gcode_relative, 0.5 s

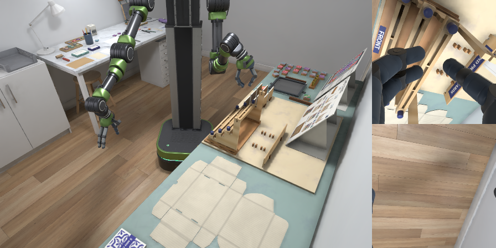R 691 -326 42, 19 -3 -98, 96 -22 19, 126, tips 0 -75 146, 12 74 147, -12 74 147. L 446 390 260, 13 16 -98, 13 98 17, 20, tips 0 18 145, 12 -18 146, -12 -19 146. Base. Camera 1649 206 914, -78 -10 -61, -10 99 -3

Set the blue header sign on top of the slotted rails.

T1 G91 G1 X0.3 Y0.2 Z-0.2
T2 G91 G1 X86.1 Y58.7 Z-52.3 A-2.9 B2.8 C-8.3 S18.0
T2 M100 (thumb) 0.0 -0.3 1.6
T2 M100 (index) 0.0 0.9 1.1
T2 M100 (middle) 0.0 1.3 0.6
